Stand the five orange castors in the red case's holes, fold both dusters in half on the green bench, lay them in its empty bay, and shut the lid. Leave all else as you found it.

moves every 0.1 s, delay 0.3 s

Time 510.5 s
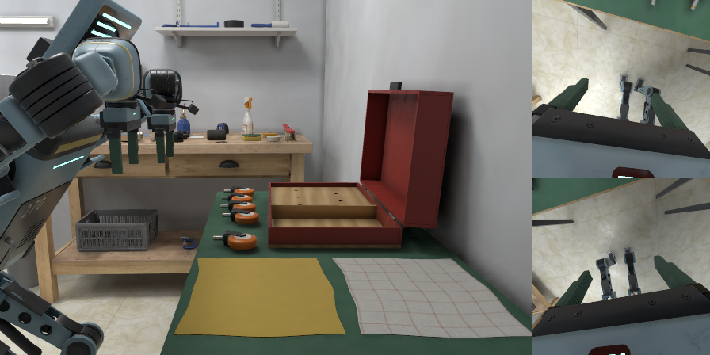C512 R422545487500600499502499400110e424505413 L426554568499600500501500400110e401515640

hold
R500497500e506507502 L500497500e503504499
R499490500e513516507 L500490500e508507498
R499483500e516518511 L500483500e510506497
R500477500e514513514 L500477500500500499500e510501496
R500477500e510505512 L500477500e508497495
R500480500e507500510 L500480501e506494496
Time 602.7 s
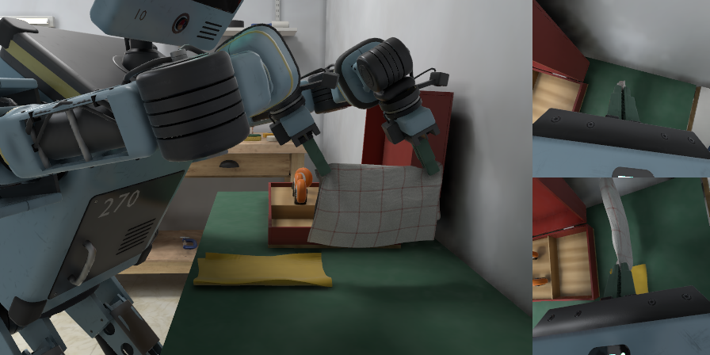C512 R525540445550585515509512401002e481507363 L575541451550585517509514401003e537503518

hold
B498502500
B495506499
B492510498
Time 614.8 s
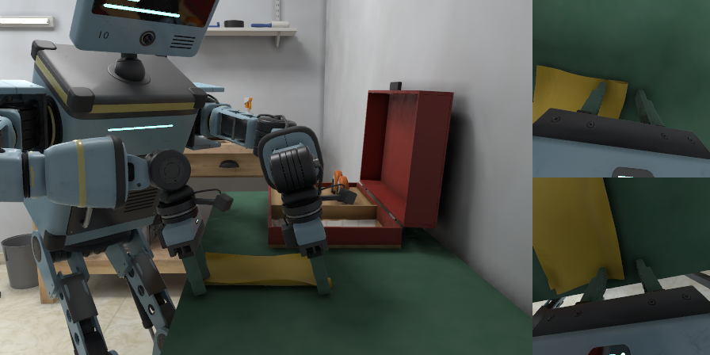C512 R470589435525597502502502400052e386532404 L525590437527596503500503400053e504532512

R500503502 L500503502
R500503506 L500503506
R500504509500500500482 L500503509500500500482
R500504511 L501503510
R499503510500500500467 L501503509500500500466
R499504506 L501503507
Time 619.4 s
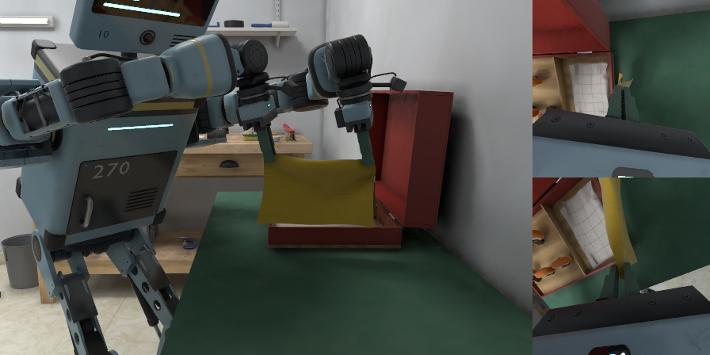C512 R501541486524597506475513404011e430504436 L552541474526596508474515405003e526504544

B488515555
B487517559
B488516555
B490512545
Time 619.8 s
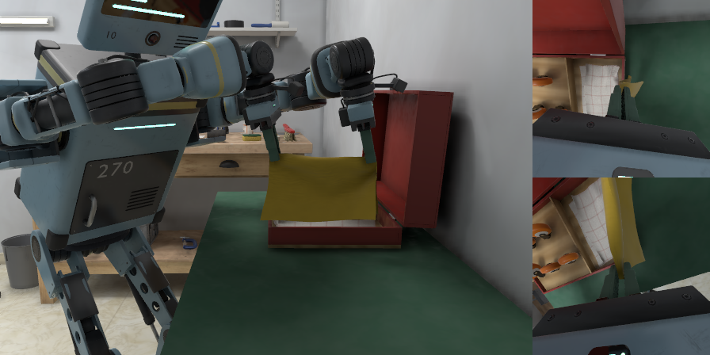C512 R506541500523597509484513402011e442504446 L558541493525596511483515403003e525504565

B494507528
hold
hold
hold
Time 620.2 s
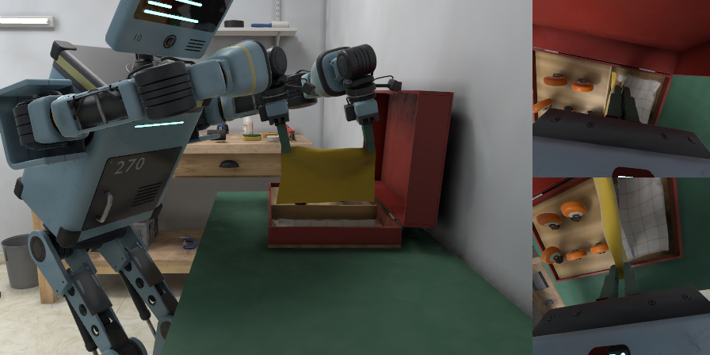C512 R512541527521597512499512401011e456504461 L564542528523596514498515401003e521504590

R500500500
hold
hold
hold
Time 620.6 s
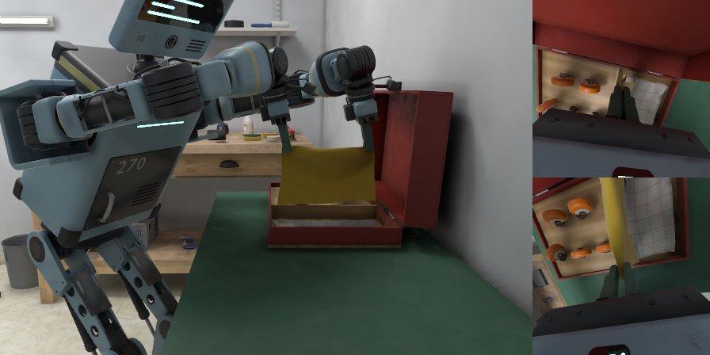C512 R512541526521597512499513401011e456504461 L564542528523596515499515401003e521504590

hold
hold
hold
hold
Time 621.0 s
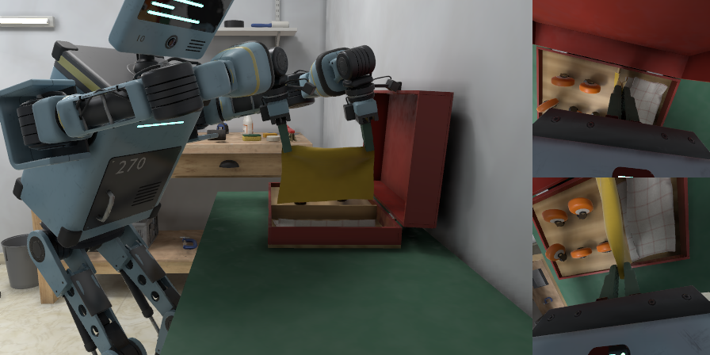C512 R512541527521597512499512401011e456504461 L564542528523596515499515401003e521504590

hold
hold
hold
hold
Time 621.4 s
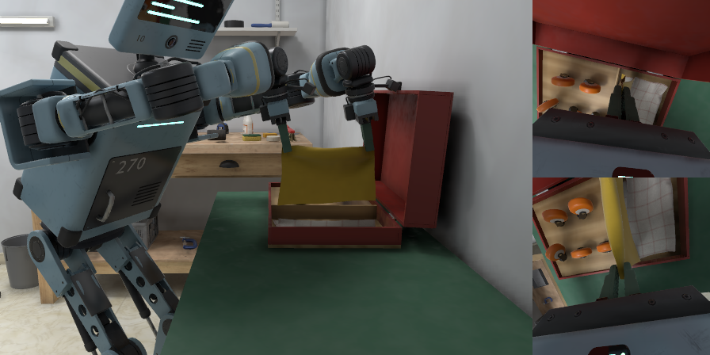C512 R512541527521597512499512401011e456504461 L564541528523596515499515401003e521504590

hold
hold
hold
hold
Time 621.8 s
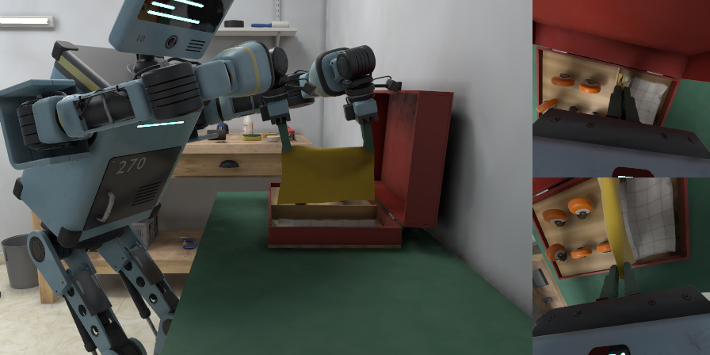C512 R512541527521597512499512401011e456504461 L564542528523596515499515401003e521504590

hold
hold
hold
hold
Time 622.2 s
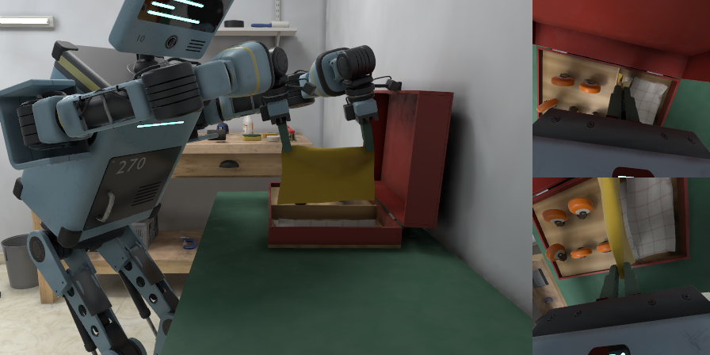C512 R512541527521597512500512401011e456504461 L564542528523596515499515401003e521504590

hold
hold
hold
hold
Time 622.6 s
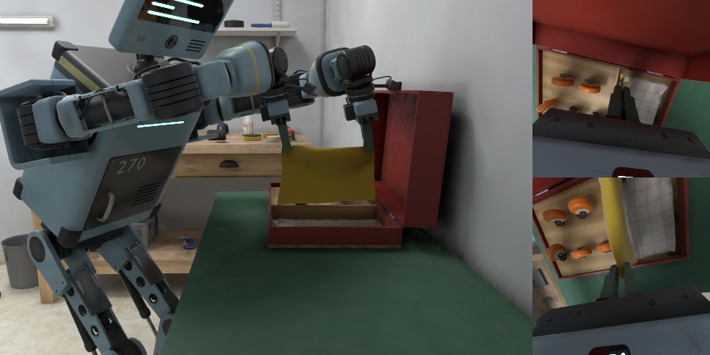C512 R512541527521597512500512401011e456504461 L564542528523596515499515401003e521504590

hold
hold
hold
hold
